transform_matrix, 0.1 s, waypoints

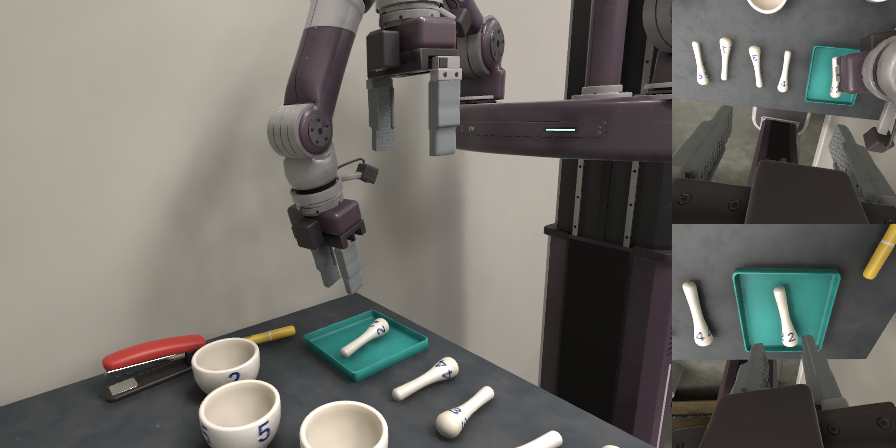R 437 -63 931, -26 -8 -96, 30 -95 0, 34. L 409 61 1130, 0 0 -100, 0 -100 0, 94. Camera 733 463 1169, -47 -85 -25, -87 49 -5
right matrix: 0.918 0.299 -0.259 0.437 0.289 -0.954 -0.077 -0.063 -0.270 -0.004 -0.963 0.931; gripper: 0.034
left matrix: 1.000 0.000 -0.003 0.409 0.000 -1.000 0.000 0.061 -0.003 0.000 -1.000 1.130; gripper: 0.094

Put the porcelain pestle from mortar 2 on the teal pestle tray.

right matrix: 0.922 0.300 -0.246 0.439 0.293 -0.954 -0.069 -0.063 -0.255 -0.009 -0.967 0.943
left matrix: 1.000 0.000 -0.001 0.410 0.000 -1.000 0.001 0.062 -0.001 -0.001 -1.000 1.130
